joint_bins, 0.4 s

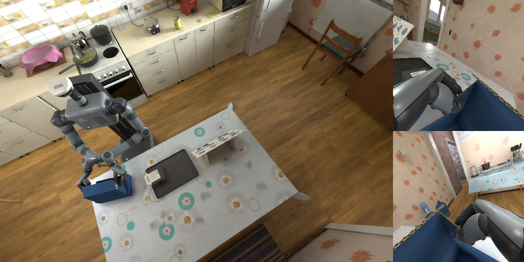R joints 16 13 -38 110 -38 -85 130, 603 -108 181, 79 27 -55, 32 -95 0, 0, tips 18 40 123, 24 57 126, 6 54 124, -14 43 57. L joints 19 22 -42 112 -32 -88 137, 602 115 183, 80 -27 -54, -32 -95 -1, 0, tips 18 -40 123, 24 -58 125, 6 -55 124, -14 -43 56. Torso joints 596. Base. Camera 936 695 1403, -45 4 -89, 22 97 -7

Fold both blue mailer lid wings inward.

106 134 119 138 117 135 137 0 127 127 129 128 128 128 128 128 128 128 128 128 108 132 118 136 112 131 138 1 128 128 128 128 128 128 128 128 128 128 128 128 128 128 128 128
